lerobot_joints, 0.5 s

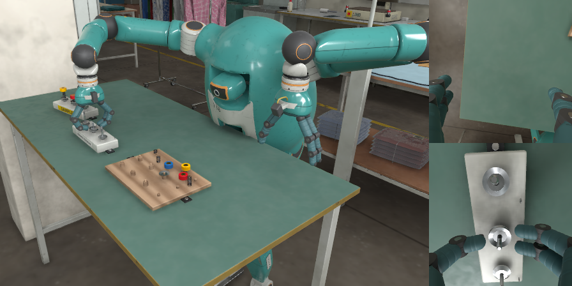R joints 97 76 -77 104 95 -81 -123, 495 -272 41, 0 1 -100, -99 13 0, 34, tips 0 -27 129, 12 25 131, -12 25 131. L joints 86 110 -56 128 -70 87 -48, 352 361 139, 0 0 -100, 0 -100 0, 126, tips 0 75 145, 12 -74 147, -12 -74 147. Torso joints 428. Camera 1068 763 531, -67 -60 -43, -67 74 2
{"right_j1.pos": 97.0, "right_j2.pos": 76.5, "right_j3.pos": -77.1, "right_j4.pos": 104.2, "right_j5.pos": 95.1, "right_j6.pos": -81.1, "right_j7.pos": -123.0, "right_grip.pos": 27, "right_thumb_x.pos": 0.0, "right_thumb_y.pos": -26.6, "right_thumb_z.pos": 129.5, "right_index_x.pos": 11.5, "right_index_y.pos": 24.9, "right_index_z.pos": 130.9, "right_middle_x.pos": -11.5, "right_middle_y.pos": 24.8, "right_middle_z.pos": 131.0, "left_j1.pos": 86.1, "left_j2.pos": 110.4, "left_j3.pos": -56.0, "left_j4.pos": 128.4, "left_j5.pos": -70.4, "left_j6.pos": 86.6, "left_j7.pos": -47.6, "left_grip.pos": 100, "left_thumb_x.pos": 0.0, "left_thumb_y.pos": 75.1, "left_thumb_z.pos": 145.4, "left_index_x.pos": 11.5, "left_index_y.pos": -74.0, "left_index_z.pos": 146.6, "left_middle_x.pos": -11.5, "left_middle_y.pos": -74.0, "left_middle_z.pos": 146.6, "t1.pos": 428.5}

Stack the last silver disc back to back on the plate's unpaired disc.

{"right_j1.pos": 100.4, "right_j2.pos": 70.0, "right_j3.pos": -76.4, "right_j4.pos": 104.0, "right_j5.pos": 95.4, "right_j6.pos": -83.7, "right_j7.pos": -117.7, "right_grip.pos": 28, "right_thumb_x.pos": 0.0, "right_thumb_y.pos": -27.5, "right_thumb_z.pos": 129.5, "right_index_x.pos": 11.5, "right_index_y.pos": 25.1, "right_index_z.pos": 130.9, "right_middle_x.pos": -11.5, "right_middle_y.pos": 25.1, "right_middle_z.pos": 130.9, "left_j1.pos": 86.1, "left_j2.pos": 110.4, "left_j3.pos": -56.0, "left_j4.pos": 128.4, "left_j5.pos": -70.3, "left_j6.pos": 86.6, "left_j7.pos": -47.6, "left_grip.pos": 100, "left_thumb_x.pos": 0.0, "left_thumb_y.pos": 75.1, "left_thumb_z.pos": 145.4, "left_index_x.pos": 11.5, "left_index_y.pos": -74.0, "left_index_z.pos": 146.6, "left_middle_x.pos": -11.5, "left_middle_y.pos": -74.0, "left_middle_z.pos": 146.6, "t1.pos": 428.4}
